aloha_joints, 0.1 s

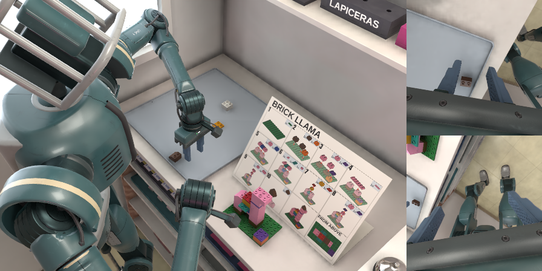R joints 50 38 -59 132 -106 97 -95, 298 -77 215, -7 26 -96, -5 -96 -26, 110. L joints 58 73 -91 134 -120 75 24, 279 266 109, 1 0 -100, -67 -74 -1, 44. Torso joints 490. Base. Camera 347 -661 1120, -3 70 -71, 100 3 -1
[1.008, 1.273, -1.587, 2.345, -2.099, 1.302, 0.411, 0.40, 0.868, 0.665, -1.035, 2.306, -1.845, 1.702, -1.657, 1.00, 0.490, 0.000, 0.000, 0.000]

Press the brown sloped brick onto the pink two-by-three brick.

[0.915, 1.425, -1.640, 2.380, -2.206, 1.178, 0.366, 0.40, 0.869, 0.664, -1.035, 2.306, -1.846, 1.702, -1.657, 1.00, 0.490, 0.000, 0.000, 0.000]
